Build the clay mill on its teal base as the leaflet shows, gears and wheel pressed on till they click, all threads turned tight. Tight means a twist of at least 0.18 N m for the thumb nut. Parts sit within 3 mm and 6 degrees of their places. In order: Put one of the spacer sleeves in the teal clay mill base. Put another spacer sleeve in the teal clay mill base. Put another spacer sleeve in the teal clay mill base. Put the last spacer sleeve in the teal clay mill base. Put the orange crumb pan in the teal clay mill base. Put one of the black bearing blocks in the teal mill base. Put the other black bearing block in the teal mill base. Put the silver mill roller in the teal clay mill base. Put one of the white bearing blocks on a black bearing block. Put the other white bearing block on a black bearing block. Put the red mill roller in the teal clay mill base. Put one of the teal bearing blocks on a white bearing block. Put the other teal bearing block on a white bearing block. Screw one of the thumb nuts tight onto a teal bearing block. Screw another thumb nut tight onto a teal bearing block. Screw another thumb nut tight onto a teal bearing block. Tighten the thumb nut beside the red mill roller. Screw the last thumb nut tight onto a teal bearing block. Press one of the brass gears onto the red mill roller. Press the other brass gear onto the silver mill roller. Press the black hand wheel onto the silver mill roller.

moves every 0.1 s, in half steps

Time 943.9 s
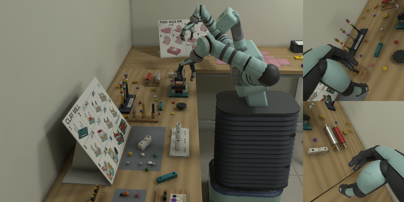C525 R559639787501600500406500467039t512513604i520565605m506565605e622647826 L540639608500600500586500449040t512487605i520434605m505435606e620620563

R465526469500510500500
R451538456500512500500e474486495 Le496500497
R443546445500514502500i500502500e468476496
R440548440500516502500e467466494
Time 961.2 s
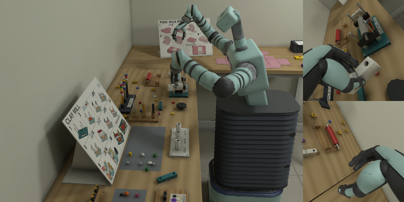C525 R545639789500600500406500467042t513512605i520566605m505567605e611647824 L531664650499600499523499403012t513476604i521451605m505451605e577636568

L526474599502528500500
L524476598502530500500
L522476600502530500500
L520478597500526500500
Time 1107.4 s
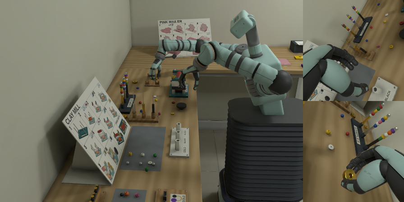C525 R506674705500600500434500425020t513523604i520555605m506557605e577645765 L541639581500600500586500449040t512487604i520434605m505434605e622617535

R568422529498468500500t502520493i498491497m499489496
R579434533498468500500t502522492i498490497m499488495
R589450537500468500500
R593464538500470498500
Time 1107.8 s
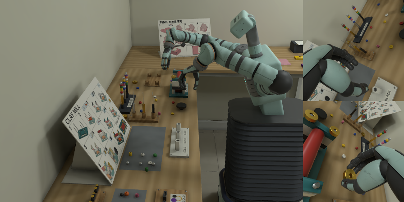C525 R523661712499600500453499412019t513524604i520555605m505556605e586640775 L541639581500600500586500449040t512487604i520434605m505434605e622617535

R580482531500474498500e542490536
R559496523500480498500e534494527
R532502512
hold
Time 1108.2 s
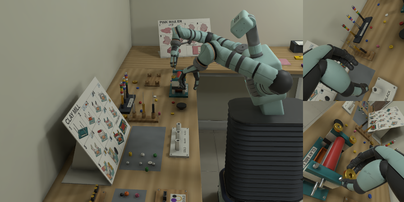C525 R533660715499600500464500407019t513524604i520555605m504556605e594638781 L541639581500600500586500449040t512487604i520434605m505434605e622617535

R504500501500498498500
hold
hold
hold
R504500501498500502500
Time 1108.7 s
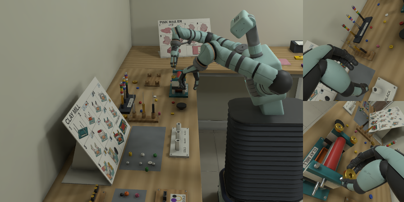C525 R534660716500600500464500407019t513524604i520555605m504556605e594638781 L541639581500600500586500449040t512487604i520434605m505434605e622617535

R504502503495500503500
R502506502
R502508502t501521492
R502508500
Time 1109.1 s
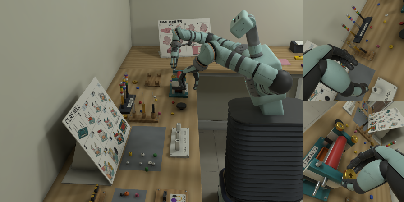C525 R534663716499600498464498407019t513524604i520555605m504556605e595639782 L541639581500600500586500449040t512487604i520434605m505434605e622617535

R502508500
R504508501
R502506500
hold
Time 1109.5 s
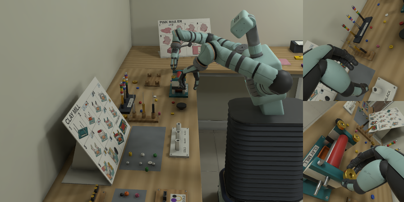C525 R534664716499600498464497407019t513524604i520555605m504556605e596640783 L541639581500600500586500449040t512487604i520434605m505434605e622617535

R502502500
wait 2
R502500498502500498500t500512497i499494499m501494498
R502498498505500497500t500501500i500499500m500499500
R502498498t500499500i500501500m500501500
